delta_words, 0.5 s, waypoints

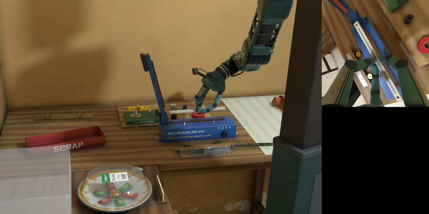R 168 716 1664, -43 89 -12, 71 42 57, 12, tips 0 -10 151, 17 10 154, -11 6 152. Base. Camera 834, 1 39 92, 100 -1 0

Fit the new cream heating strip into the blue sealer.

R down 15 away 1 tipaway 0 close 12t500501499i491497497m504498498 B499500500
